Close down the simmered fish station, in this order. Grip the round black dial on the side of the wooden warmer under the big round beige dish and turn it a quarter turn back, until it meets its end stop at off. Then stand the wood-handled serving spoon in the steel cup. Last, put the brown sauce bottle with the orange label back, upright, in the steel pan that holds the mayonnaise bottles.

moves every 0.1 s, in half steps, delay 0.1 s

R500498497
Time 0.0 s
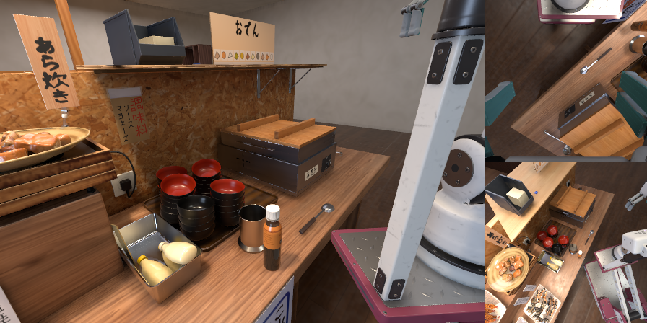C521 R607482390500600501400500497120e602447306

R482504499497500502500
R451514502493502508493
R419524506488502514500
R398532507485502516496
R385538506483502520500
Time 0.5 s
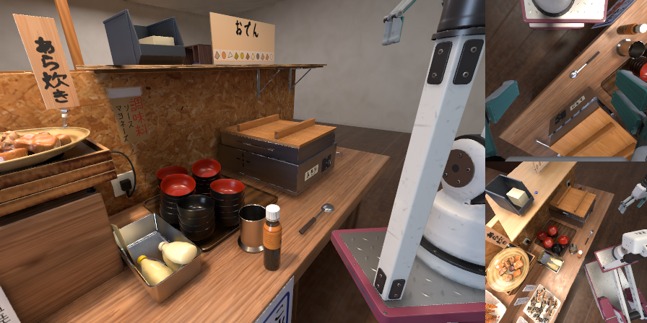C521 R594487391493600494400493498111e602446309

R380538507483502520496
R379538508483502520500
R379538508481502522495
R380536507482504523500
R379538508482504523496
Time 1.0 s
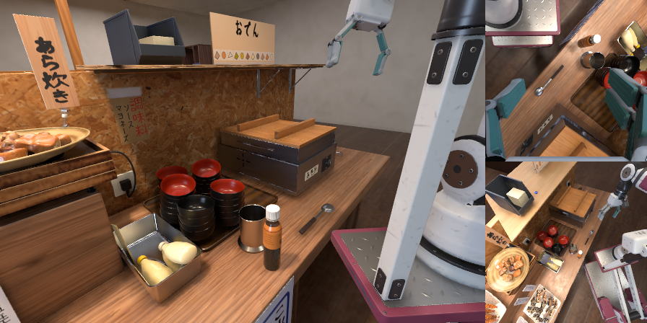C521 R562498394475594478403475503100e602443322

R380538507484502522500
R380538507484502522496
R379536508484504522500
R380536510481504522496
R380536510482504523500
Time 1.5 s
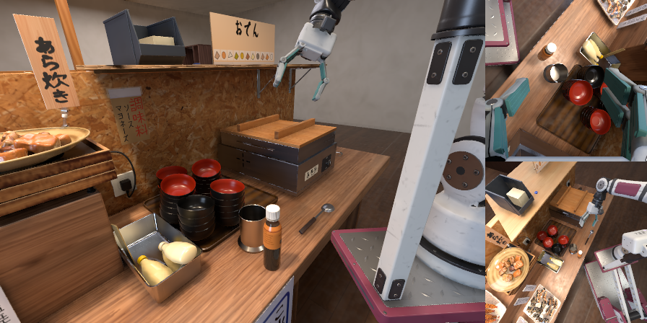C521 R529509397458583464409459510089e600442343

R380536510484504522496
R380536507484504522500
R379536508484504522496
R379536508484504522500
R380536510484504522496
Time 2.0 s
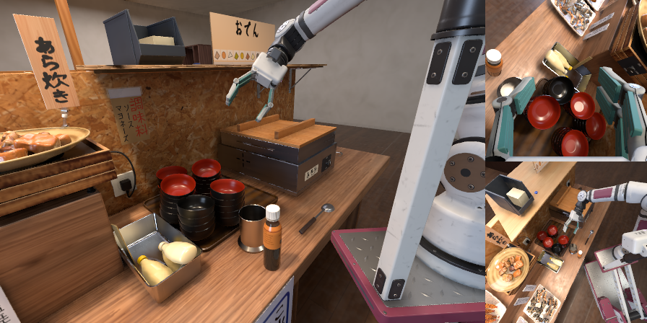C521 R496519400443567452419445520079e593447370

R380536510482504523500
R380534510482504523496
R380534510483504520500
R380536510483504520496
R380536510484504522500
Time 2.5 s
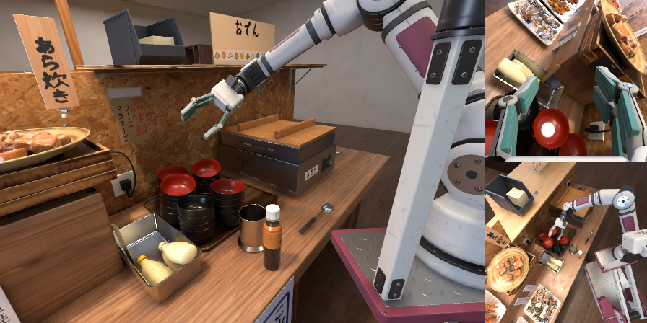C521 R464530403432546444430436532068e577464395

R380536510484504522495
R381534512484506522500
R381536512481506522500
R397530510484504519500
R420524507489504516500
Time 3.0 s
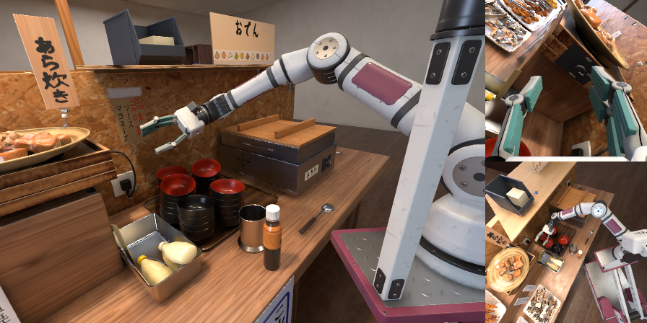C521 R432541406424523440444431545062e556492409

R452510503493504510500
R481502502
hold
hold
hold
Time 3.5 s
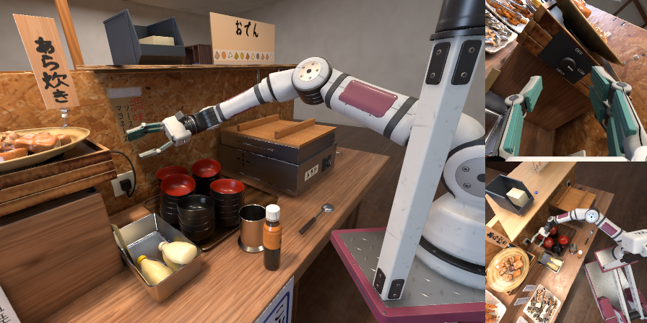C521 R423543407422516440448430549062e547505410

hold
hold
R503492498
hold
R504492499
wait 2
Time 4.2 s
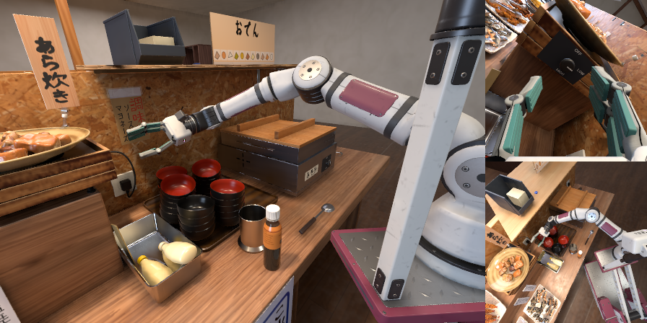C521 R423543408421516440449429549062e547505410

R488498487500500500494
R470500477500500500489
R458500467
R454500465
R459502466
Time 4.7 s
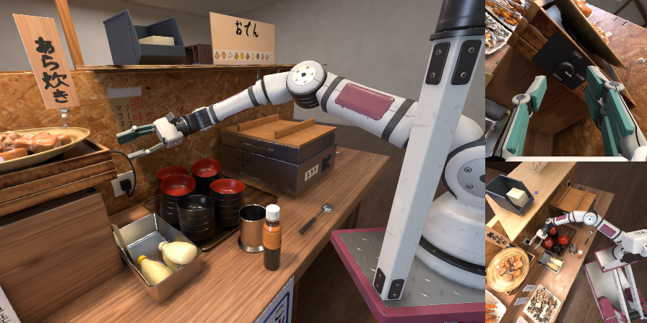C521 R416544403422516440448430549051e543507408

R467502472501500502497
R477500480
R486498485500500500460
R494498492500502500460
R499498496500500500463
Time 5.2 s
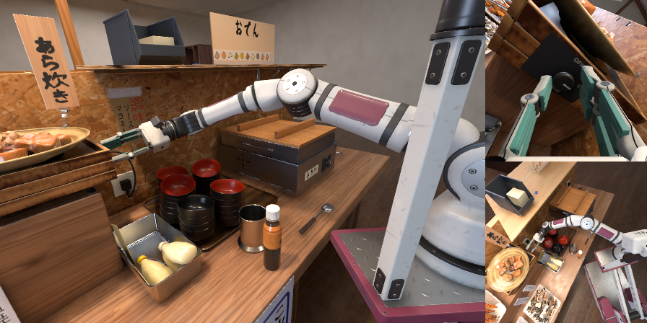C521 R409545397422517440448429548028e536512403

hold
R499490498502502503500
R499492498510502513500
R499492498521500524500
R498492497532500536500
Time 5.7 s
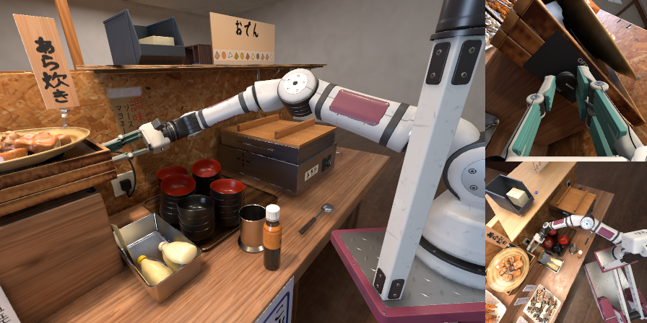C521 R409545397421515441454422542027e537512404

R499492496538500544500
R499492496540500547500
R499492496542500549500
R499492496543500550500
R499492496544500552500
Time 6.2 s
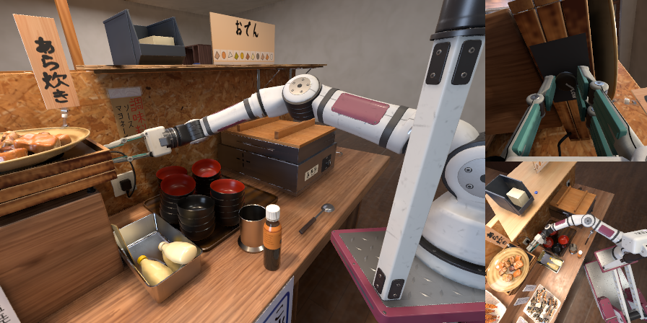C521 R409546397417504444491401506027e541517410

R499492496544500552500
R499492496543500550500
R498492494543500550500
R498492494543500550500
R496490495540500547500
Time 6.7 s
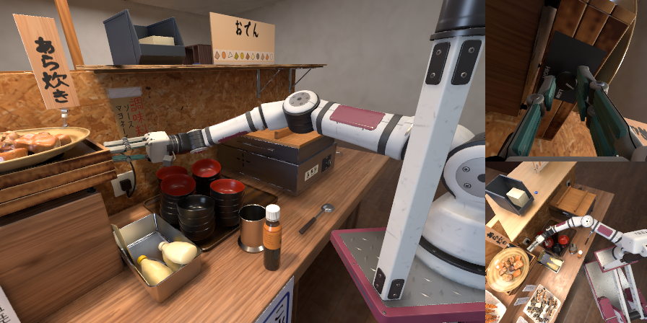C521 R409546398418491443531410470027e541526412

R496490495538500544500
R498490497530500537500
R498490497522500529500
R499492496515500516500
hold
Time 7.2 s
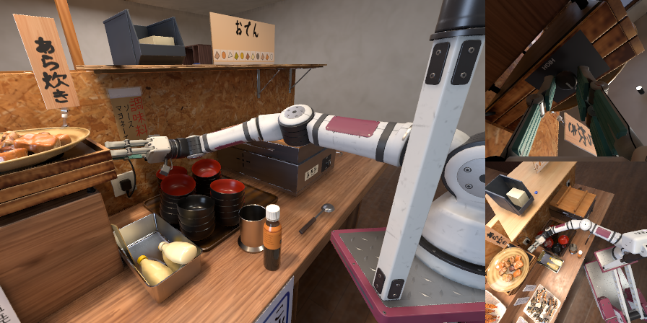C521 R409546398423483439555435448027e538535411

hold
R501494494502502503525
hold
R499494496502500503500
R502494499
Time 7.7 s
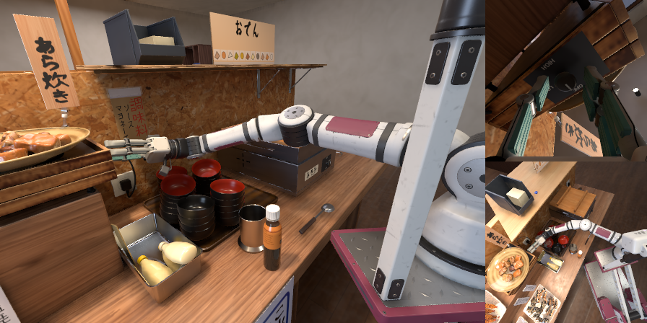C521 R409546397423483439556436447052e538536410

hold
hold
R516492508
R536486525
R560480537498504494500
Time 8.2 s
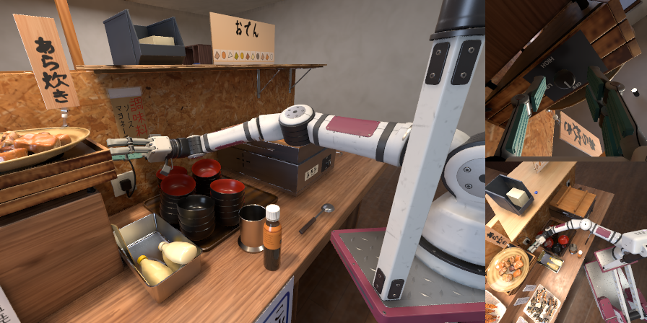C521 R411546399423483439556437447052e538535411

R577478532495510484500
R584478525494514475500
R588480514492520466500
R591484504489526458500
R597492500485528454500e614392509
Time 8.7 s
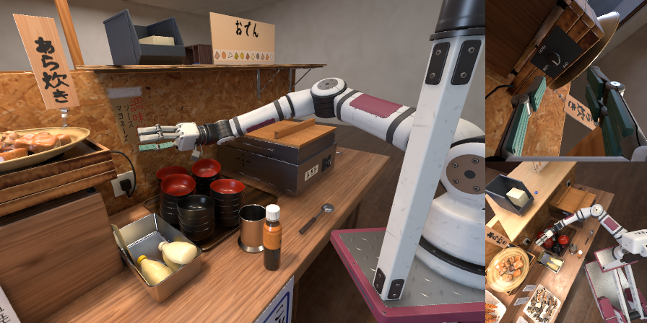C521 R431541406412497452533423445052e564519426

R598502497485528454500
R596514498484530455500
R597528500484532455500
R596536498484532459500e602532526
R592536496486532461500e594568535
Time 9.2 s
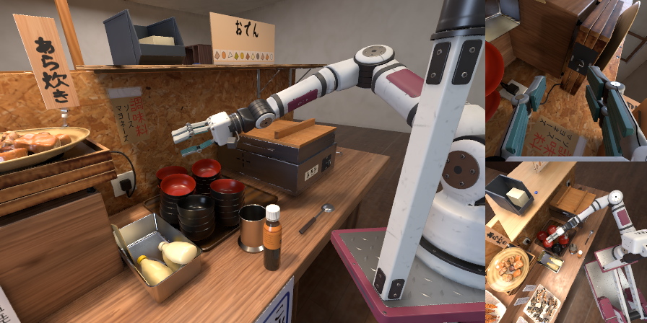C521 R457545407407529477483412456052e594498427

R594540502484534462500e576544518
R595542496484534462497e560496497
R598550501483536460500e549470486
R596552501483536460500e536454478
R597554502483538460500e530454477
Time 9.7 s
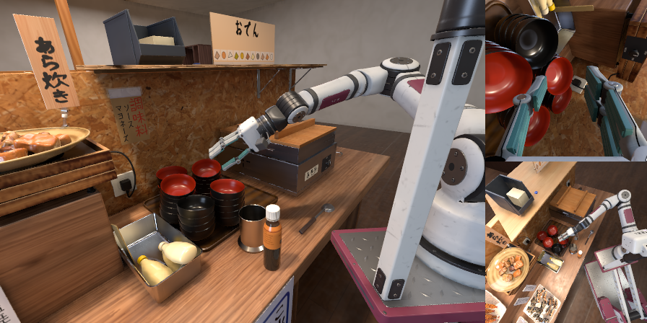C521 R484558407419558498443420484049e614505430

R598556501482538459500e521452474
R598558501482538459500e515452476
R598558501482538459500
R598558501483538460500e507464480
R598560501483540460500e502476486
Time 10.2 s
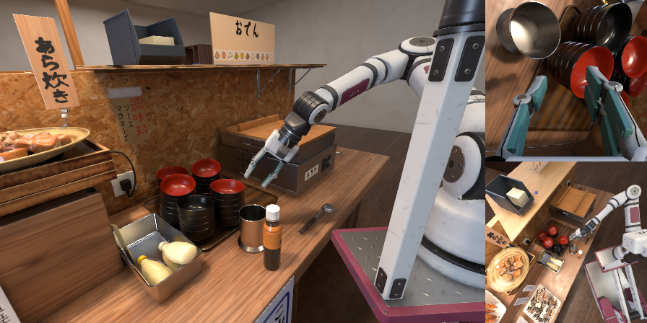C521 R510573407446584510419446521049e622494424

R600560500482540459500e498484491
R597558500482538459500e494488495
R598560501483540460500e492496499
R597560500483540460500e494504505
R584550499485534466500
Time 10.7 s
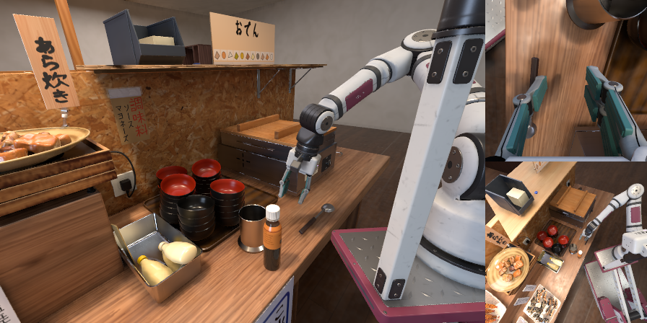C521 R538591406483598507420483558049e623490422

R561536502489524476500
R534520499494514485500
R512506499
R502498499500502497500
hold
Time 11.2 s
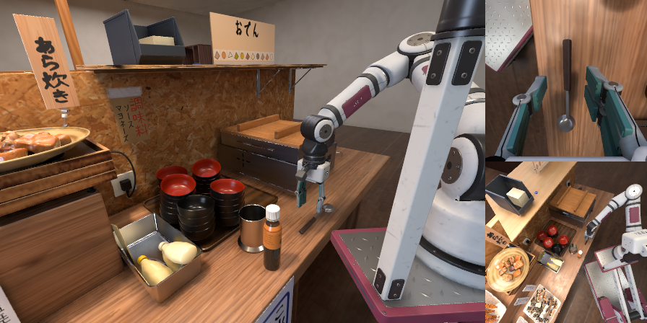C521 R549598406500600500429500571049e622492423

R499498498500500500497
R501512502
R502530503500498500494
R506544505e493536520
R506554505500498500497
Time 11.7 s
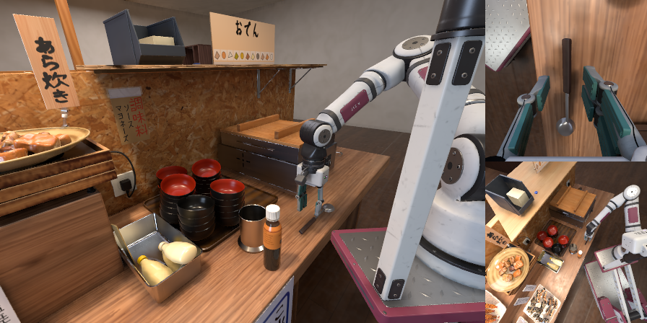C521 R550603407500600500429500570042e621494424

R505554504
R501544502
R500530500501500502500
R500520500e497524510
R502510499
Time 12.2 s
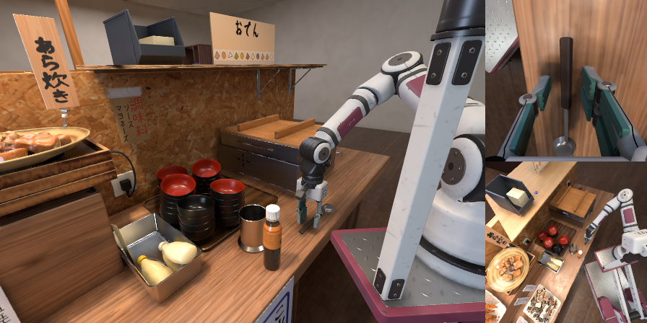C521 R551616408500600500428500570039e618503429

hold
hold
R500496500500500500461
hold
hold
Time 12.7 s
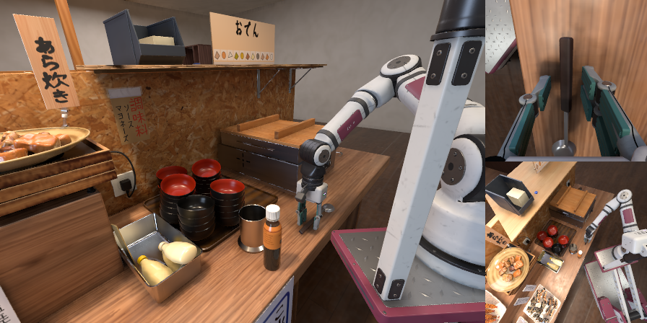C521 R551617408500600500428500570035e618505430

hold
hold
hold
R499466496
R494432495500500503500
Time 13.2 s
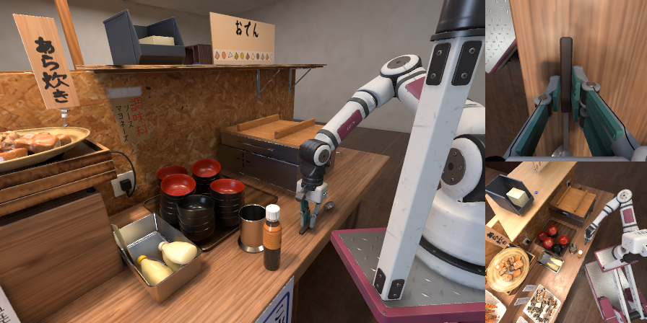C521 R551617408500600500428500570013e618505430

R475408486493500508500e526452475
R455398476485502514500e530470480
R440396470480502517500
R431400464478502521500
R425404464475502524500e516516505
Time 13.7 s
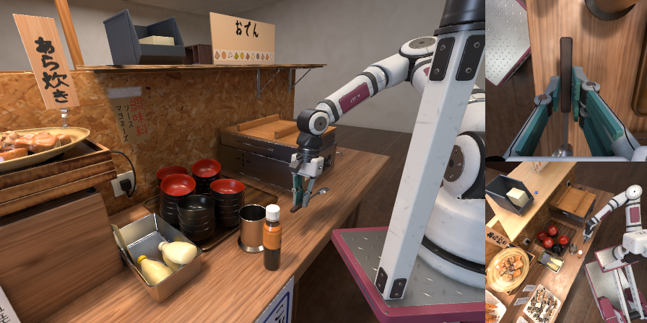C521 R540591403489599490429499571013e624494424

R421402462475502526500e510528513
R420406463472502529500
R414408462467502532500
R408410461465502536500
R407414460463502538500
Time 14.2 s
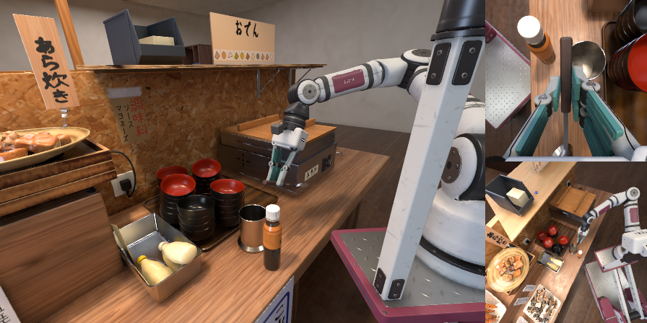C521 R518566394464587466431499572013e626501427

R406416461460504540500
R408422464458504541500
R423436470466504535500
R445454476475502526500
R470474487486502515500
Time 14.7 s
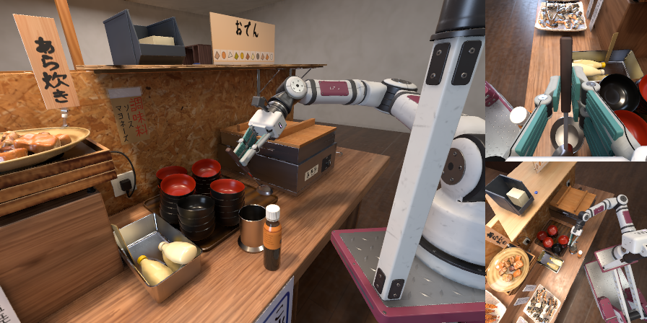C521 R495547385438555444433500574013e619520434

hold
hold
hold
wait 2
R499498496
hold
